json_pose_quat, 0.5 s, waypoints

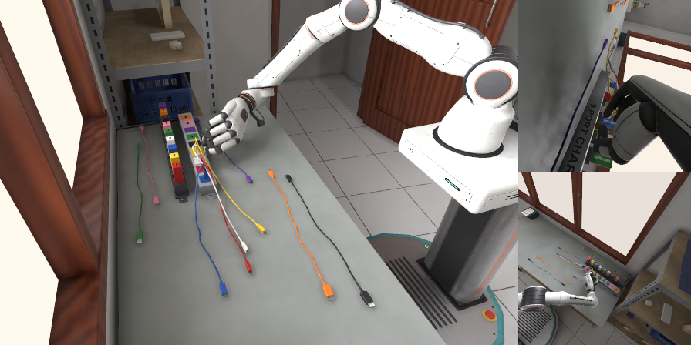R 724 -348 51, 92 -4 -40, 7 99 7, 6, tips 24 47 155, 25 87 157, 9 62 105, -14 58 93, -31 56 84. Base. Camera 837 585 651, -25 -76 -61, -95 31 0
{"arm": {"position": [0.724, -0.348, 0.051], "rotation": [0.547, 0.050, 0.836, 0.011], "gripper": 0.006, "thumb": [0.024, 0.047, 0.155], "index": [0.025, 0.087, 0.157], "middle": [0.009, 0.062, 0.105], "ring": [-0.014, 0.058, 0.093], "little": [-0.031, 0.056, 0.084]}, "base": [0.000, 0.000, 0.000]}

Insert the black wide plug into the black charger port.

{"arm": {"position": [0.653, -0.307, 0.099], "rotation": [0.495, 0.120, 0.860, 0.017], "gripper": 0.013, "thumb": [0.024, 0.042, 0.155], "index": [0.025, 0.091, 0.157], "middle": [0.009, 0.062, 0.106], "little": [-0.030, 0.056, 0.084]}}
